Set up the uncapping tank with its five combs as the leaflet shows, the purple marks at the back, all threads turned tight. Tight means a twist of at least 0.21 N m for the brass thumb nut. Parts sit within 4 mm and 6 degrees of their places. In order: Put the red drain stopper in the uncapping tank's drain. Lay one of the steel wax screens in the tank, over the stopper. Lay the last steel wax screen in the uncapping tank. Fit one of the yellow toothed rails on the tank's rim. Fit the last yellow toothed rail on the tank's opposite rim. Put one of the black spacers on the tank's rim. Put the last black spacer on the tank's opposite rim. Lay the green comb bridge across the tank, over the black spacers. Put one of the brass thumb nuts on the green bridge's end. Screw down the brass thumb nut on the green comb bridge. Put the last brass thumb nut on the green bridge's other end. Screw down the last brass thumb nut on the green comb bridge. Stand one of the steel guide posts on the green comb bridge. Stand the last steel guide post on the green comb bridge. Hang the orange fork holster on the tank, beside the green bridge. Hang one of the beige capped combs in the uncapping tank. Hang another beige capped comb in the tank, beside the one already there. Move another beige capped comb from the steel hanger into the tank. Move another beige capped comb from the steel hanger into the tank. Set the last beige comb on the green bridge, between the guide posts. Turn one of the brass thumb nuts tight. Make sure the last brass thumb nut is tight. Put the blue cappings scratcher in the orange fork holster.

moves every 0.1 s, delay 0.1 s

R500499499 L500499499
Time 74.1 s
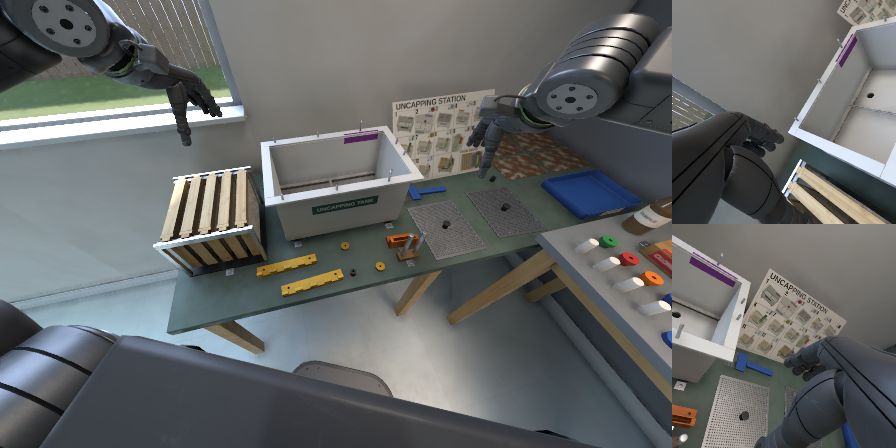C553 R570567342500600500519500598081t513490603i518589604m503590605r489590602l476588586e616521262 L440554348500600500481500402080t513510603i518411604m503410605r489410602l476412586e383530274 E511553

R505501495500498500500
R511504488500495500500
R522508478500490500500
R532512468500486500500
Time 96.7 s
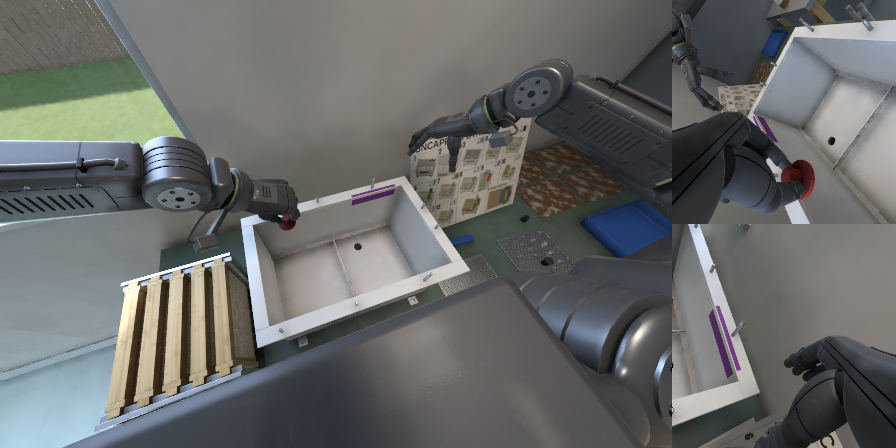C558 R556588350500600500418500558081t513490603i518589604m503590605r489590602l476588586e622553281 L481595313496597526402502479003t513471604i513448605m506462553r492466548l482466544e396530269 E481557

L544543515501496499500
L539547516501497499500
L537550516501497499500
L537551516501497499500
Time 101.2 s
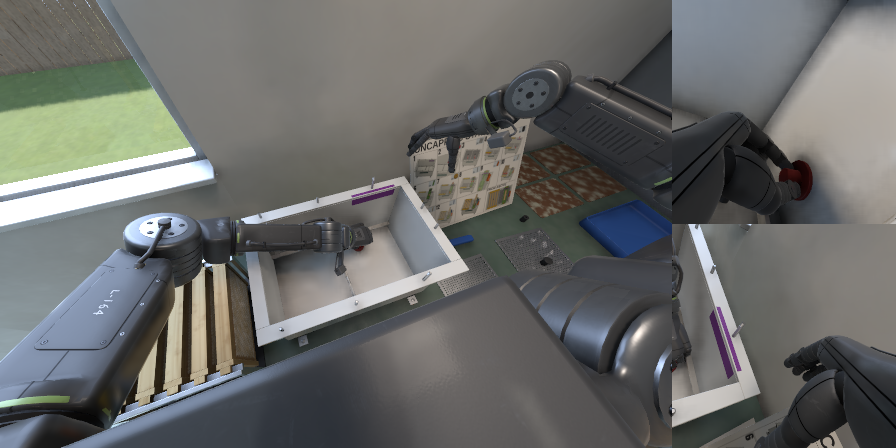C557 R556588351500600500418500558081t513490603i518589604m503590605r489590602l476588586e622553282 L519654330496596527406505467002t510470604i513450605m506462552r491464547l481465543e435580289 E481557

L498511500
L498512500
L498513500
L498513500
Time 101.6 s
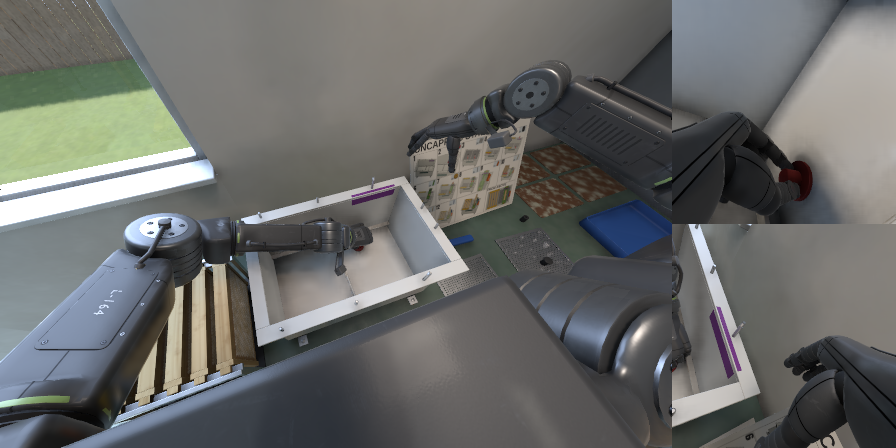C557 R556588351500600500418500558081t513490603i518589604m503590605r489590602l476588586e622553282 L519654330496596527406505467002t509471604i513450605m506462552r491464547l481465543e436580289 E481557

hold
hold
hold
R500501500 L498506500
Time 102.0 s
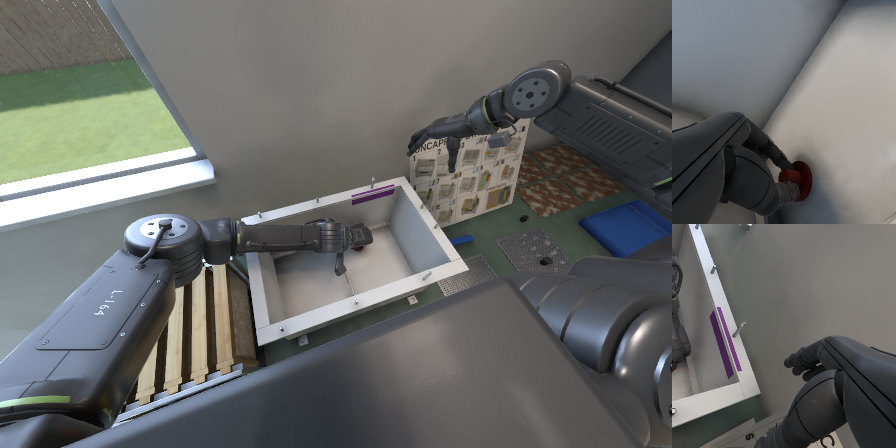C557 R556588351500600500418500558081t513490603i518589604m503590605r489590602l476588586e622553282 L519654330496596527406505467002t509471604i513450605m506462552r491464547l481465543e435580289 E481557

R500501499 L498501499t506473488i505525488
L498499499t502491497i502509497
Lt500501500i500499500
Lt499501500
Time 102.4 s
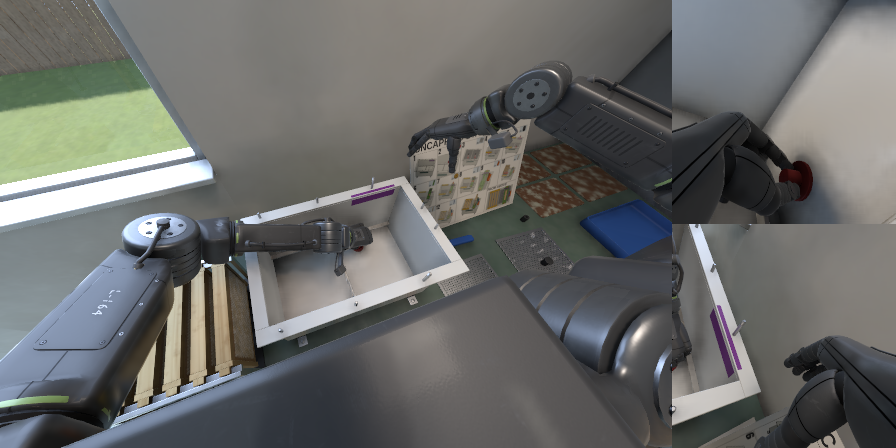C558 R556588350500600500418500558081t513490603i518589604m503590605r489590602l476588586e622553281 L518653329495596527406505467003t510472604i514449605m506462552r491464547l481465543e434580288 E481557

Lt499502500i499499500
Lt500502500i500499500
Lt501507500i500495500m500500501r500501501l500500501
L499500499t502507500i500493500m500503503r500502503
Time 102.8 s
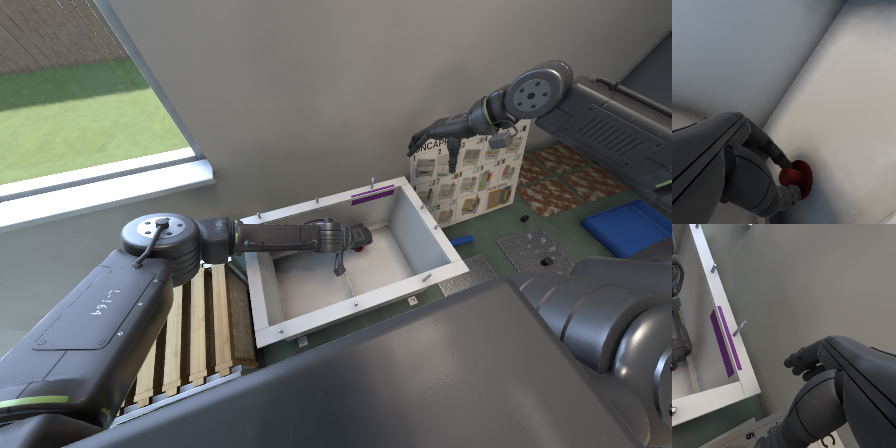C558 R556588350500600500418500558081t513490603i518589604m503590605r489590602l476588586e622553281 L518654329495596527406504467007t509474604i513446605m506462552r491464547l481465543e434580288 E481557

Lt502505500i499492500m500502506r500501505l501502504
Lt502502500i499496500m500501506l501502505
L500498499i500501500m500500505r500500502
L500491499i500503500m499499504r500500502
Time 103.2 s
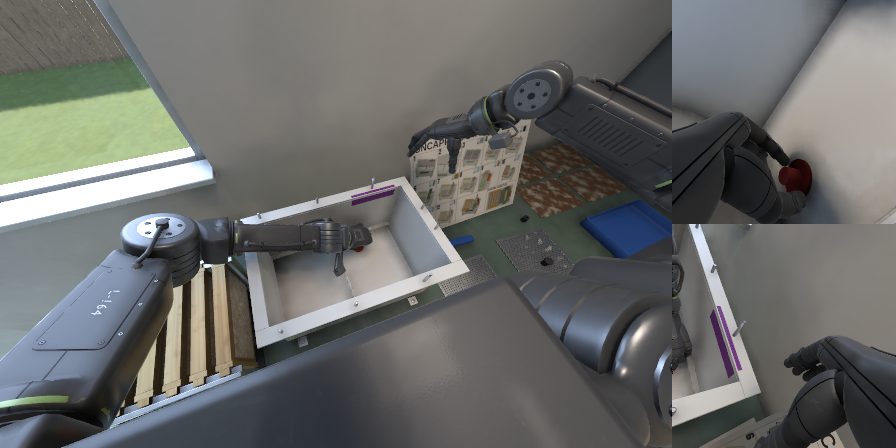C558 R556588349500600500418500558081t513490603i518589604m503590605r489590602l476588586e622553280 L518654329495596526406504467016t511480604i512439605m506464559r491466552l482467547e434580288 E481557

L500482499t501500500l500500501
L500470497r500500502l500500501
L500459495m500500501r500500502l501500501
L502450492l501500501
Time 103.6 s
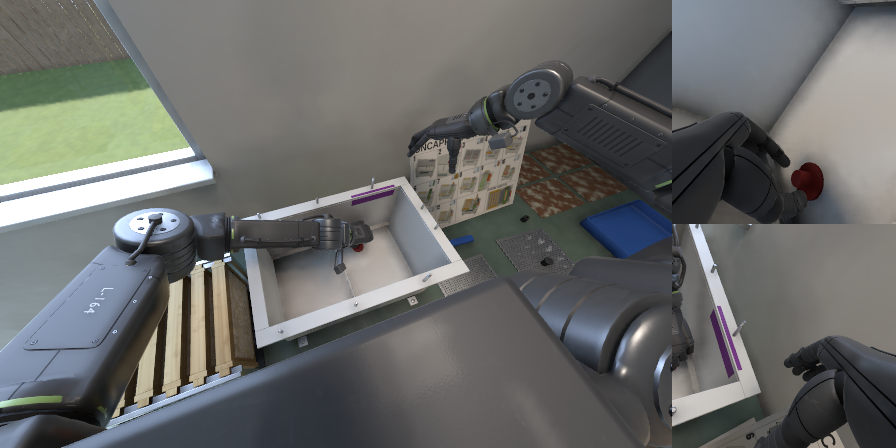C558 R556588349500600500418500558081t513490603i518589604m503590605r489590602l476588586e622553280 L518646329495596527406505467015t512480604i513441605m505463562r491466554l482467549e432574289 E481557

L502444490e491464508
L503442490r500500501l500500501e494461508
L503441490e496459507
L503441489
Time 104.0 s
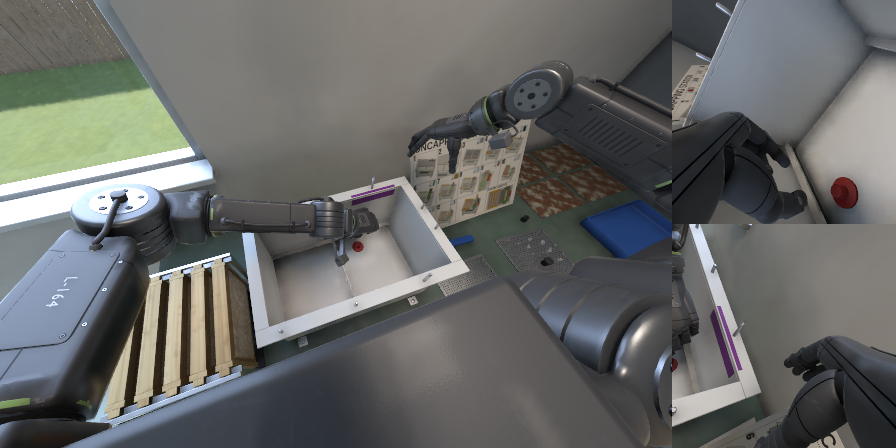C558 R556588349500600500418500558081t513490603i518589604m503590605r489590602l476588586e622553280 L519626326495596527406505467015t512480604i513441605m505464562r491466555l482467550e429561292 E481557

L503440489
L502440491
L501442495
L497447505
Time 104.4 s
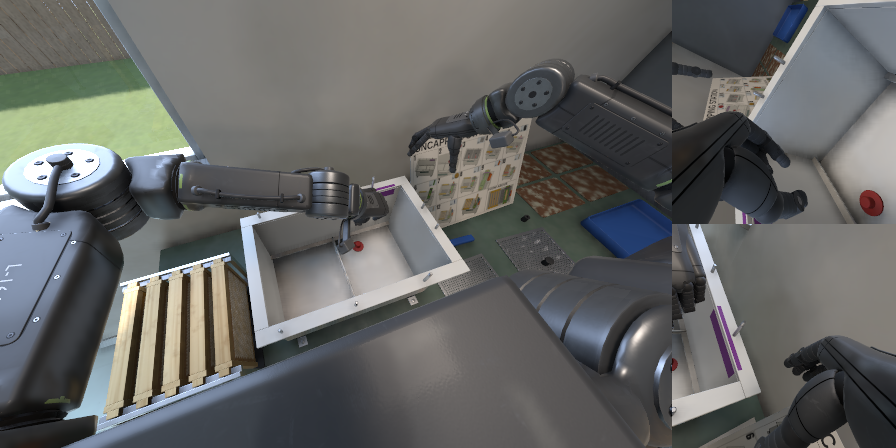C558 R556588349500600500418500558081t513490603i518589604m503590605r489590602l476588586e622553281 L520605323495596527406505467015t512480604i513441605m505464562r491466555l482467550e427547292 E481557

L495453514e498470497
L493465517e498477497
L494476515
L496488508
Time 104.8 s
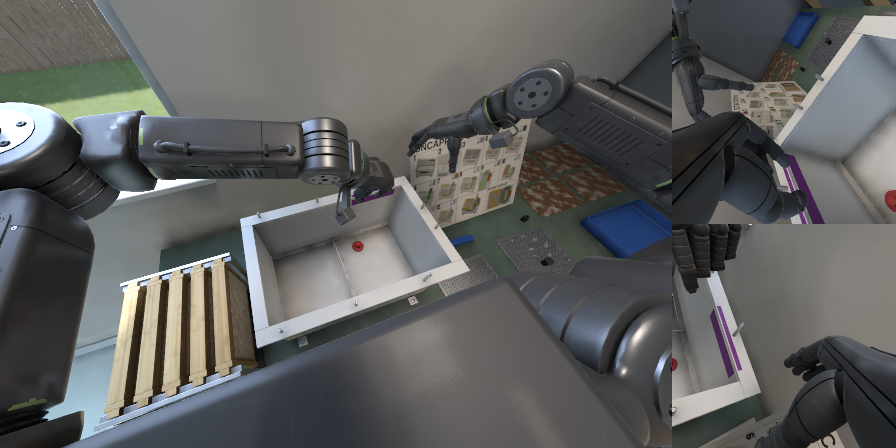C558 R556588350500600500418500558081t513490603i518589604m503590605r489590602l476588586e622553280 L519590327495596526406504467015t512480604i513441605m505464562r491466555l482467550e426539291 E481557

hold
hold
L499499499
hold
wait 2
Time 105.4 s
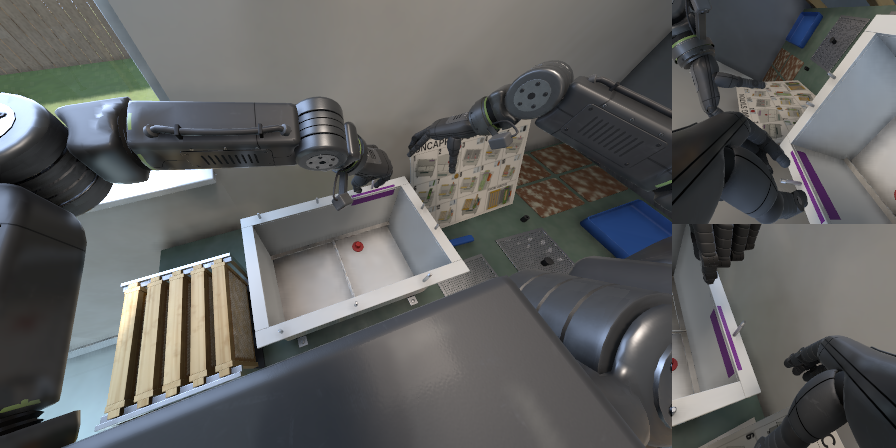C558 R555588349500600500418500558081t513490603i518589604m503590605r489590602l476588586e622553280 L518588329495596526406504467015t512480604i513441605m505464562r491466555l482467550e426538291 E481557

hold
R499499498 L499500498
hold
hold
L499500499
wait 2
B498498500
B492491500
R500499498 B483481500
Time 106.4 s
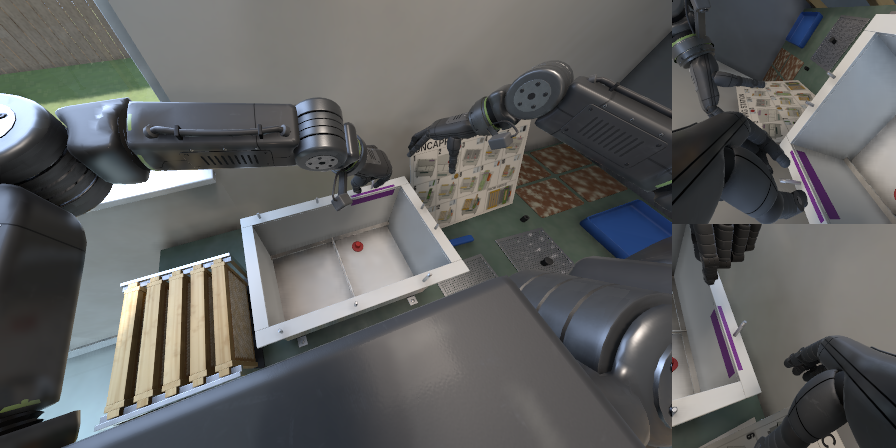C558 R556588349500600500418500558081t513490603i518589604m503590605r489590602l476588586e623553280 L518588329496596526406505467015t512480604i513441605m505464562r491466555l482467550e428538290 E481557

B473471499
B466463499
B461457499
B458453499
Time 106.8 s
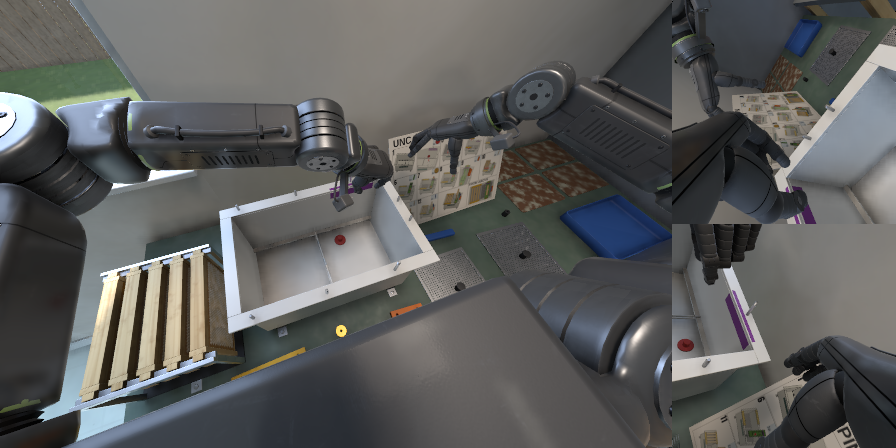C558 R556588349500600500418500558081t513490603i518589604m503590605r489590602l476588586e622554280 L518588329495596527406505467015t512480604i513441605m505464562r491466555l482467550e427538291 E481557

B458453498
R498499500500500499500 B459455499
B463459499
B468465499
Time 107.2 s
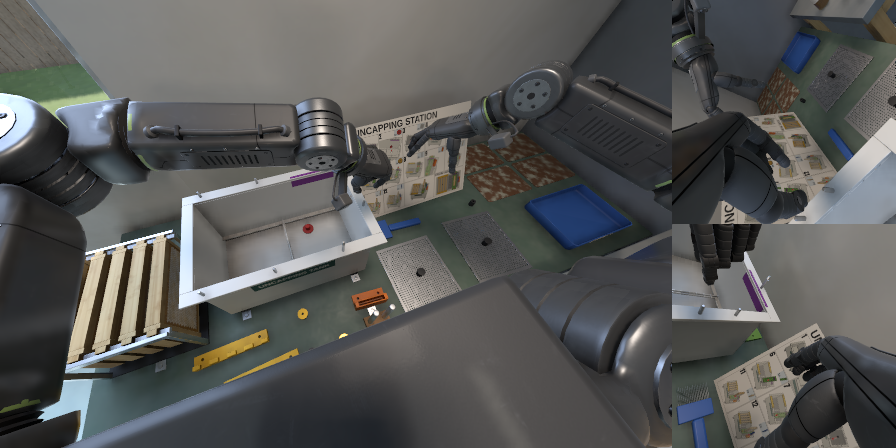C558 R555588349500600500418500558081t513490603i518589604m503590605r489590602l476588586e621553281 L518588329495596526406504467015t512480604i513441605m505464562r491466555l482467550e425538291 E481557

B475473499
B483482500
B493492500
hold
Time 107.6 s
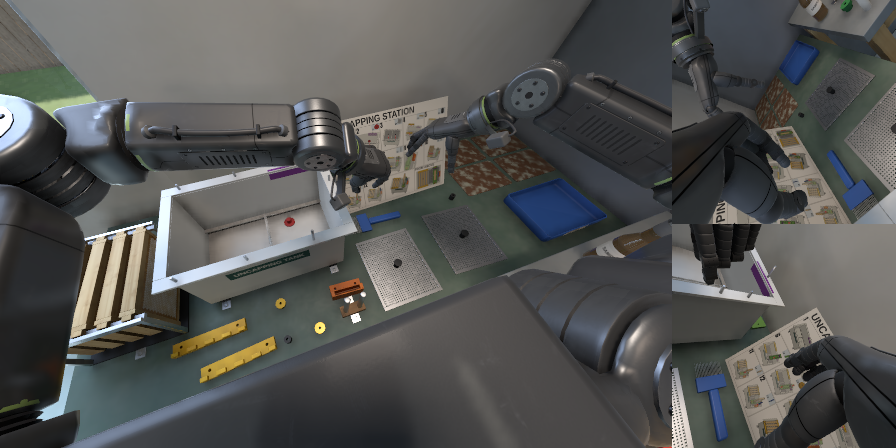C557 R554588350500600500418500558081t513490603i518589604m503590605r489590602l476588586e620553282 L517588329495596527406504467015t512480604i513441605m505464562r491466555l482467550e424538292 E481557

hold
hold
hold
hold
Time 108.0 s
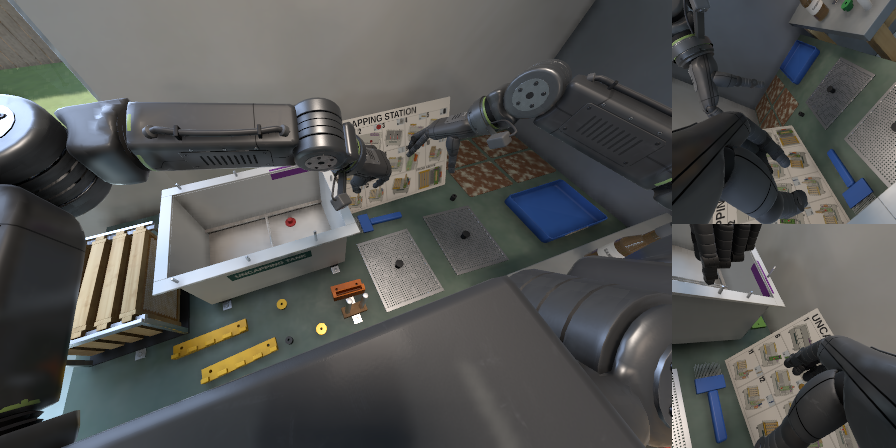C558 R556588349501600500418501558081t513490603i518589604m503590605r489590602l476588586e622553280 L518588329495596526406505467015t512480604i513441605m505464562r491466555l482467550e427538291 E481557

hold
hold
hold
L503507497499497498500t500506500i500494500
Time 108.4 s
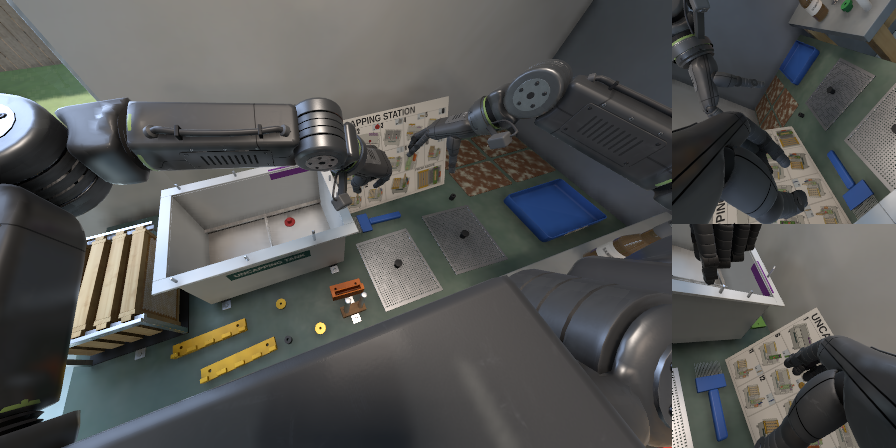C558 R555588349500600500418500558081t513490603i518589604m503590605r489590602l476588586e622553281 L518588329495596526406504467015t512480604i513441605m505464562r491466555l482467550e426538291 E481557

L509515495497493497500
L514526492494489495500
L518534491493485494500i500499500
L519539491492483493500
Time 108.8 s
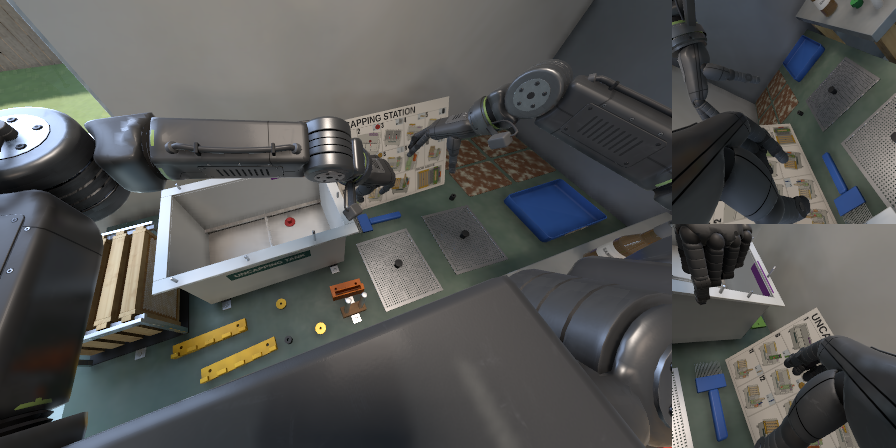C558 R555588349500600500418500558081t513490603i518589604m503590605r489590602l476588586e622553281 L522596327497598520411507456023t512486604i513435605m505463562r491466555l482467550e429545293 E481557

L521541490492482492500e517544504
L521541490492482492500e518557500
L521541490492482491500e518568494
L521541490492482492500e520573487
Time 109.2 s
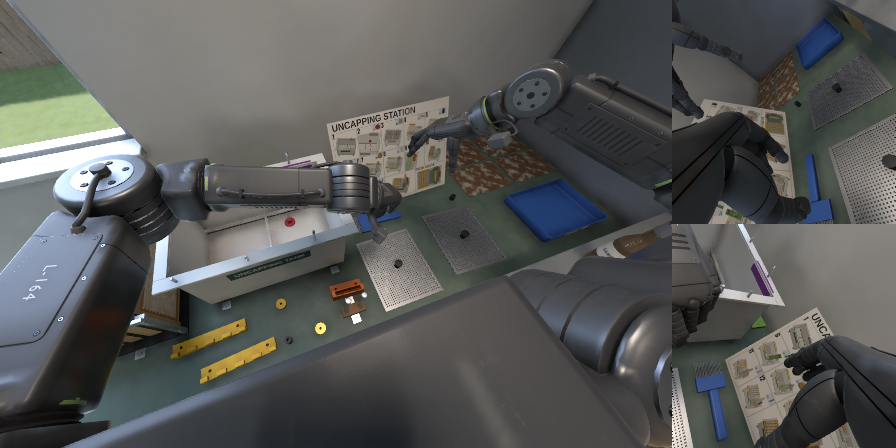C558 R555588349500600500418500558081t513490603i518589604m503590605r489590602l476588586e622553281 L530611324504599510424509436024t512486604i513436605m505463562r491466555l482467550e436563293 E481557

L520542490492482492500e522571481
L520542489492482492500e524564477
L520542489492482492500e524553477
L520542489492482492500e524542478
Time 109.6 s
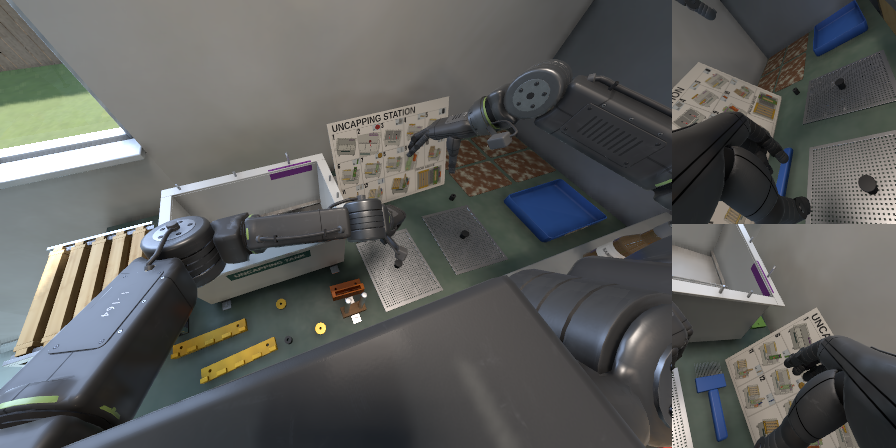C558 R555588349500600500418500558081t513490603i518589604m503590605r489590602l476588586e622553281 L538627320513599501441508420024t512486604i513436605m505463562r491466555l482467550e444587286 E481557

L520542490492482492500e526540475
L520541490493483492500e527541470
L519540490493484493500
L512534493495489495500
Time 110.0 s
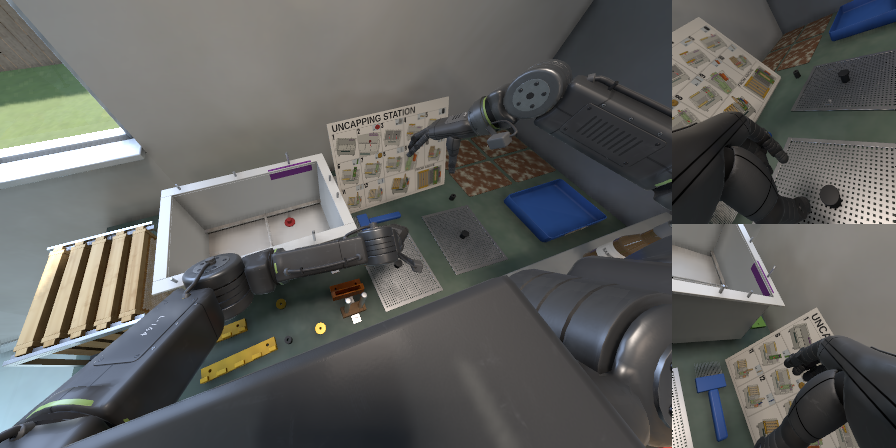C558 R555588349500600500418500558081t513490603i518589604m503590605r489590602l476588586e622553281 L546642317523597494460504408024t512486604i513436605m505463562r491466555l482467550e453601276 E481557

L506526496498494497500
L501515498500498499500
hold
hold
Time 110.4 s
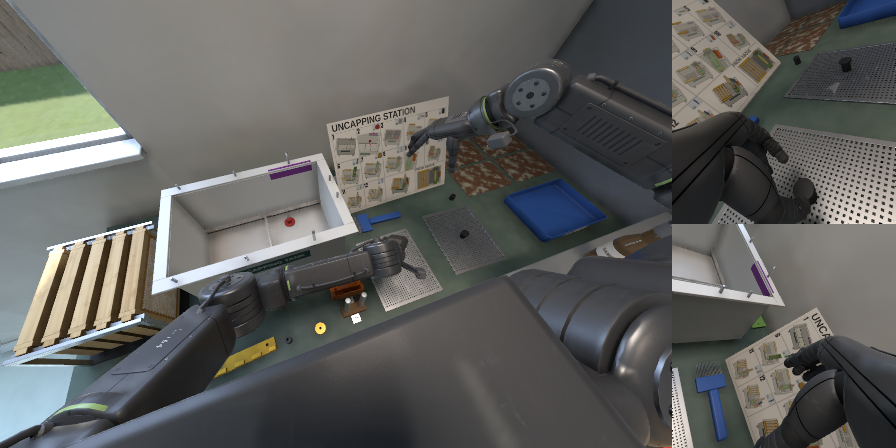C558 R555588350500600500418500558081t513490603i518589604m503590605r489590602l476588586e622553281 L548649316525597494465503406024t512486604i513436605m505463562r491466555l482467550e456604273 E481557

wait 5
L500499499
hold
hold
L500505499
L500511499
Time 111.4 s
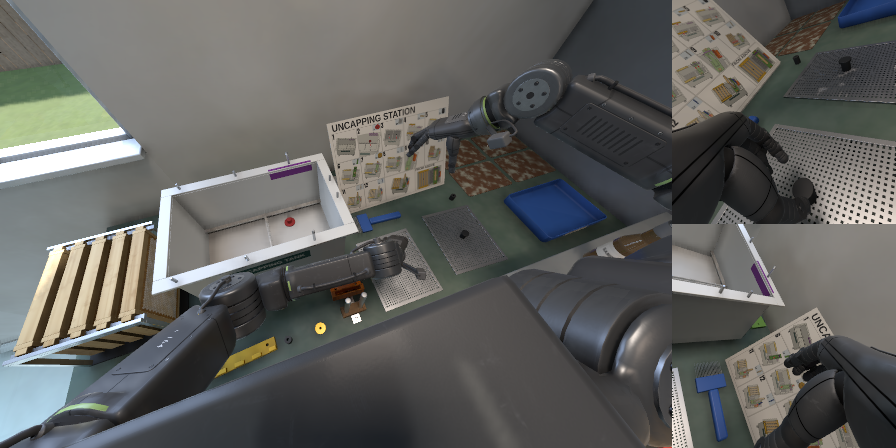C558 R555588349500600500418500558081t513490603i518589604m503590605r489590602l476588586e622553281 L548649316525597494465503406024t512486604i513436605m505463562r491466555l482467550e456604273 E481557

L500517499
L500520499
L500519498
L500516498
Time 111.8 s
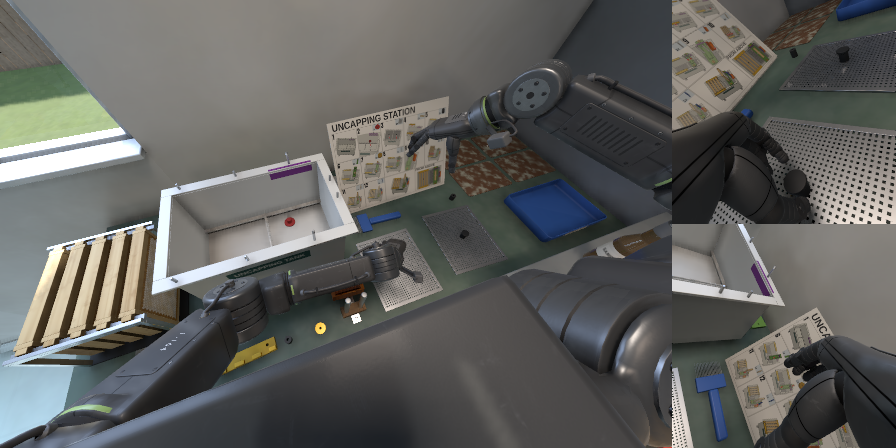C558 R555588350500600500418500558081t513490603i518589604m503590605r489590602l476588586e622553281 L548656316525597494465503406024t512486604i513436605m505463562r491466555l482467550e458606271 E481557

L500510498
L500504499
hold
hold
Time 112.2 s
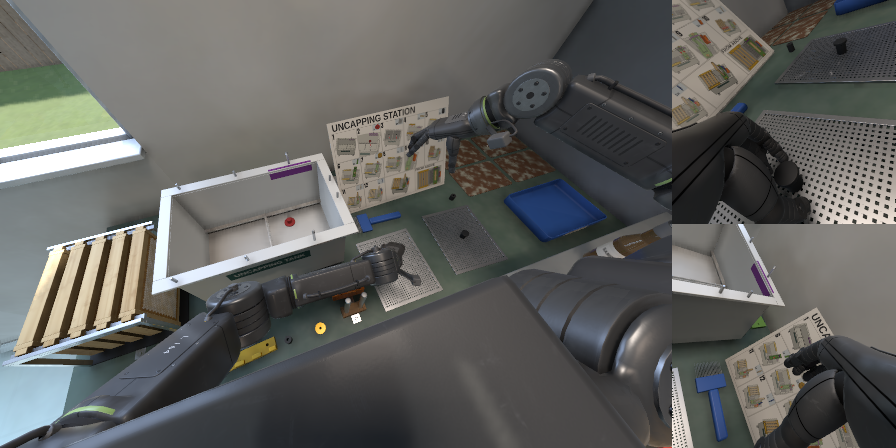C558 R555588350500600500418500558081t513490603i518589604m503590605r489590602l476588586e622553281 L548659316525597494465503406023t512486604i513436605m505463562r491466555l482467550e458607270 E481557

Lt500497500i500503500
Lt500495500i500505500
Li500505500
Lt500496500i500505500
Lt500497500i500505500
Lt500497500i500505500
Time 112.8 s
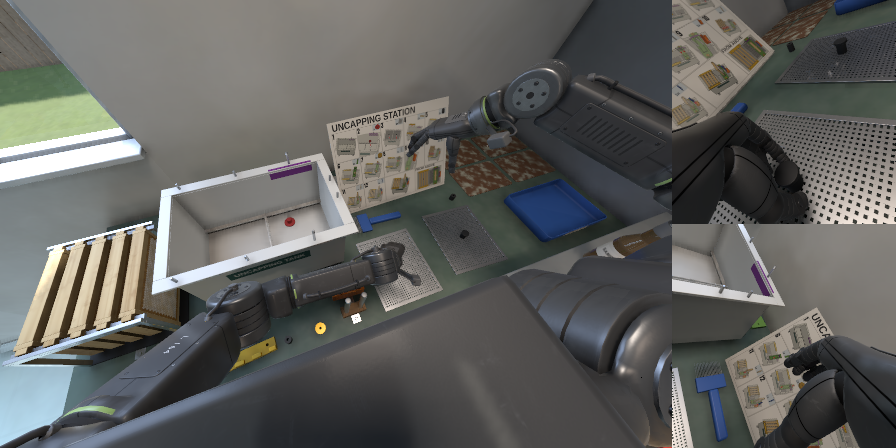C558 R555588350500600500418500558081t513490603i518589604m503590605r489590602l476588586e622553281 L548659316525597494465503406015t512481604i513441605m505463562r491466555l482467550e458607270 E481557

Lt500497500i500505500
Lt500497500i500505500
Lt500497500i500505500
Lt500497501i500501500
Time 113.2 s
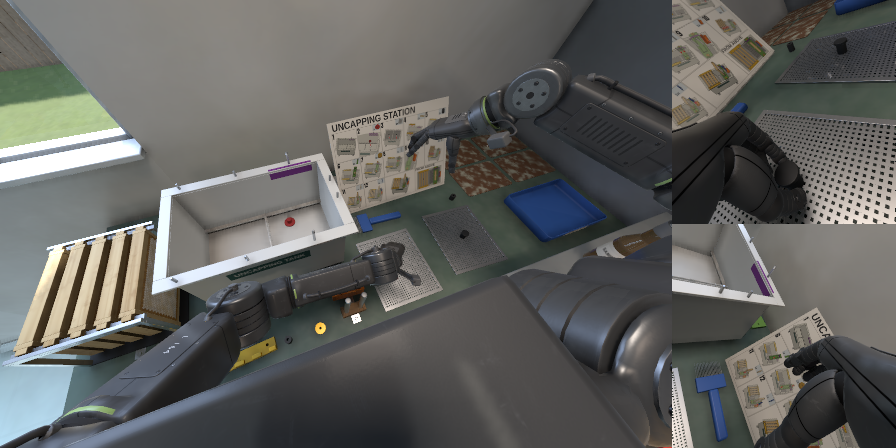C558 R555588350500600500418500558081t513490603i518589604m503590605r489590602l476588586e622553281 L548659316525597494465503406010t513477604i513446606m505463562r491466555l482467550e458607270 E481557

Lt500497500
Lt500498500i501505499
Lt501493498i502512497m500500498r500500499l500500499
Lt501488496i502517494m500500497r500500497l501500498
L499498499t501486495i502516494
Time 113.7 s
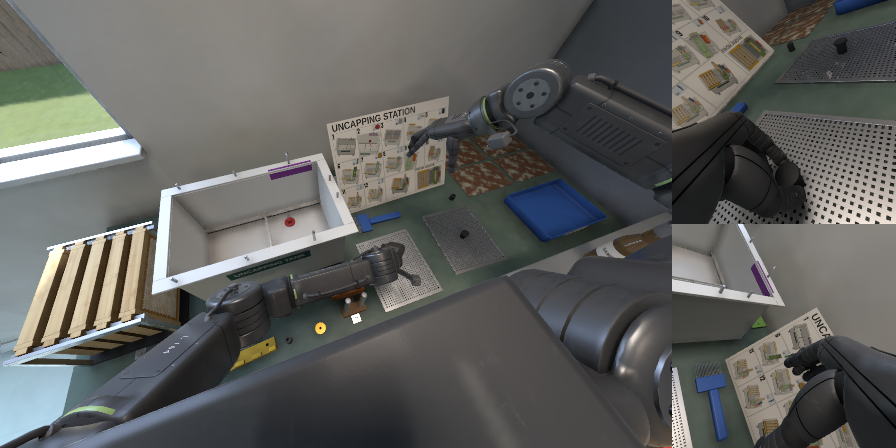C558 R555588349500600500418500558081t513490603i518589604m503590605r489590602l476588586e622553281 L548659316525597494465503406006t513476604i513450605m505463560r491466554l482467549e458607270 E481557

L499493499t502484495m500500497l501500498
L499486499r500500498l501500498
L500482499m500500497r500500498e500500500
L500481499r500500498l500500498e501501498
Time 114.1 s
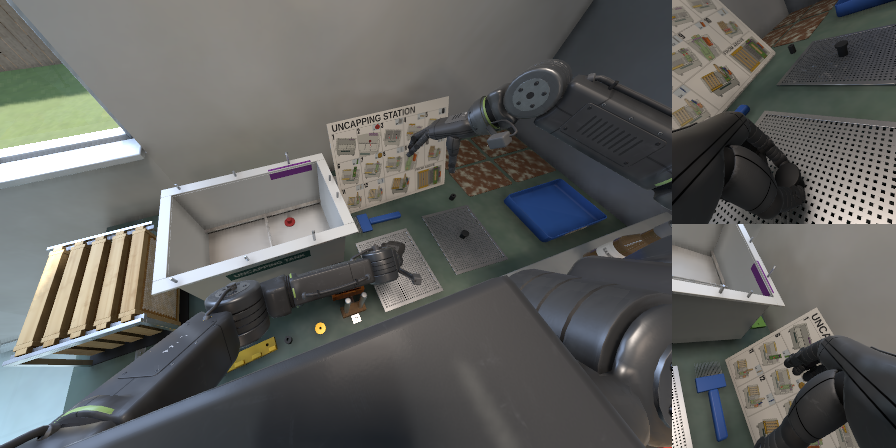C558 R555588349500600500418500558081t513490603i518589604m503590605r489590602l476588586e622553281 L548655316525597494465503406006t513476604i513450605m505463557r492466552l483467547e458607270 E481557

L500487499
Lm500500498r500500498l500500498
hold
hold
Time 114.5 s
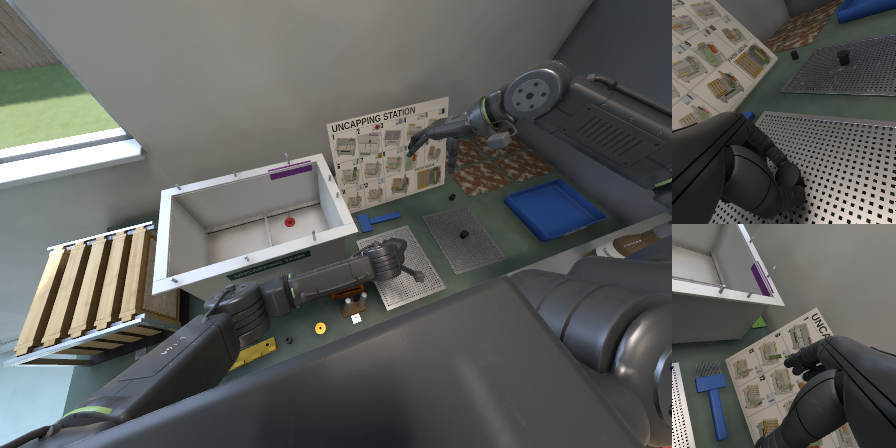C558 R555588349500600500418500558081t513490603i518589604m503590605r489590602l476588586e622553281 L548653316525597494465503406006t513476604i513450605m505463555r492466550l482467545e458607270 E481557

L499495499m500500498r500499498l500499499
L499491499
L499483499
L500476499
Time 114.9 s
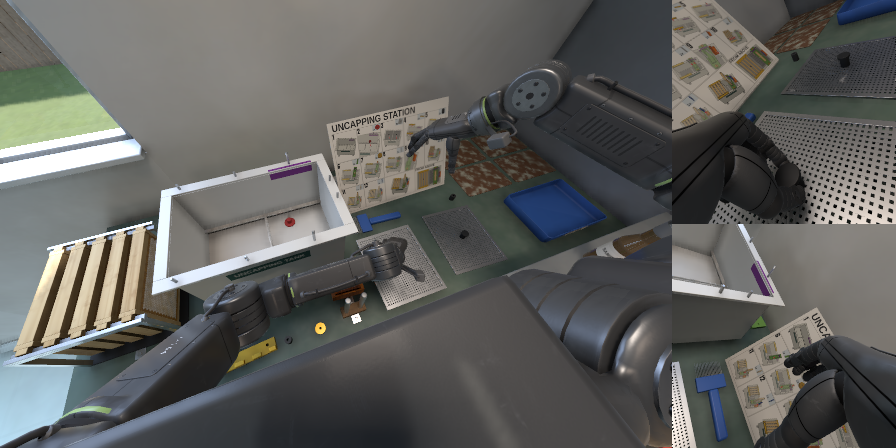C558 R555588349500600500418500558081t513490603i518589604m503590605r489590602l476588586e622553281 L548650316525597494465503406006t513476604i513450605m505463553r492465548l482466544e457607270 E481557

L499465499
L499456499e498487514
L500447499e495475525
L500441499500500499500e493460535
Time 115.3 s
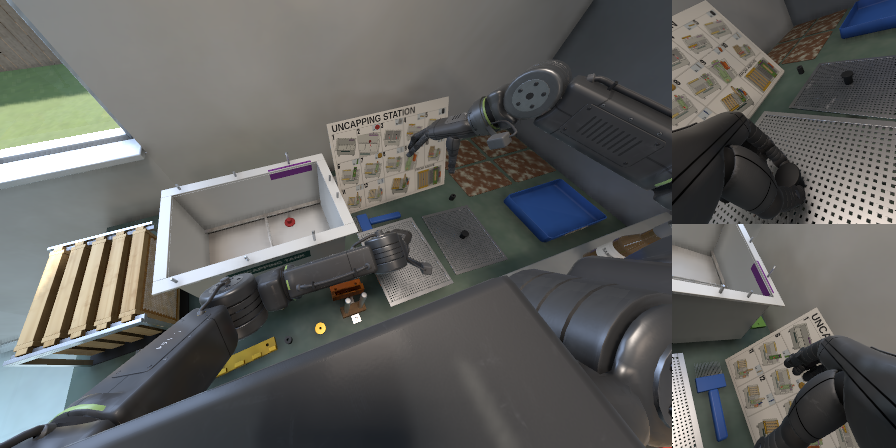C558 R555588349500600500418500558081t513490603i518589604m503590605r489590602l476588586e622553281 L548636316525597494465503406006t513476604i513450605m505463553r492465548l482466544e456602275 E481557

L500436499e493448540
L499435499m500499499r500499499l500499499e494439540
L499435498e496434536
L497435498e496428531
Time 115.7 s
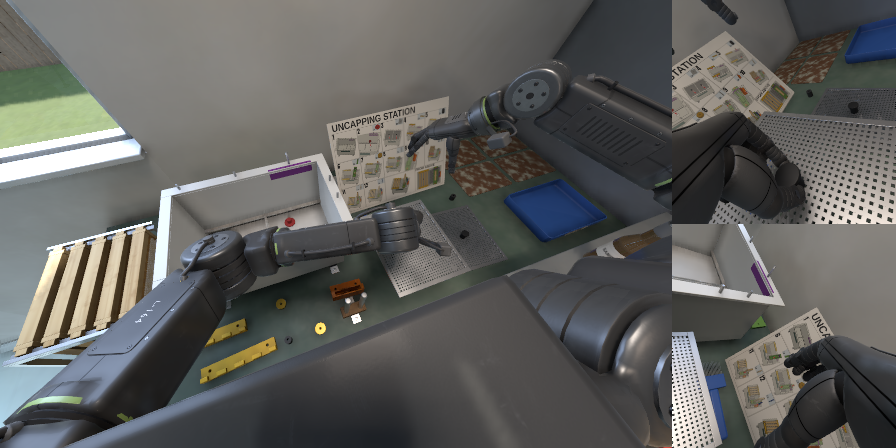C558 R555588349500600500418500558081t513490603i518589604m503590605r489590602l476588586e622553281 L548613316526596494465503406006t513475604i513450605m505462553r492465547l482465543e453582288 E481557

L490438493e489428524
L480444488e479428517
L465459480e466435509
L453474476e455443502
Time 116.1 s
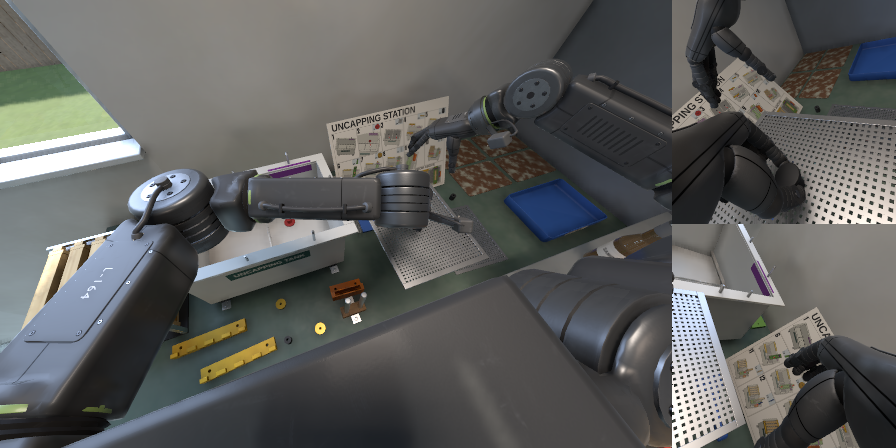C558 R555588349500600500418500558081t513490603i518589604m503590605r489590602l476588586e621553281 L542594313526596494465504406006t513475604i513450605m505462552r492464547l482465543e446558295 E481557

L444488483e447464494
L441495496e442482489
Re501497500 L446499517499500500500e447494486
L454499535
